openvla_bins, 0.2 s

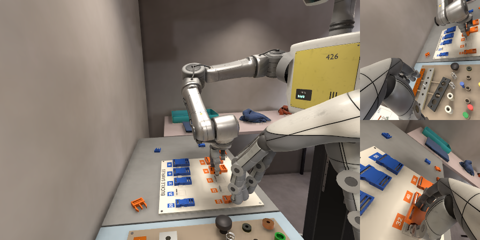R 144 196 750, 4 97 23, 6 -24 97, 34, tips 14 25 134, 26 75 135, 7 75 135, -11 46 60. L 140 104 224, 4 97 24, 74 13 -66, 104, tips 9 10 133, 25 -112 135, 6 -113 135, -11 -113 131. Base. Camera 1224, -4 -97 -23

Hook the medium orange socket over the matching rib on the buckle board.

136 136 125 127 109 124 48 128 128 128 128 128 128 128 128 128 128 128 128 128 128 128 128 128 128 255 128 128 128 128 128 128 128 128 128 128 128 128 128 128 128
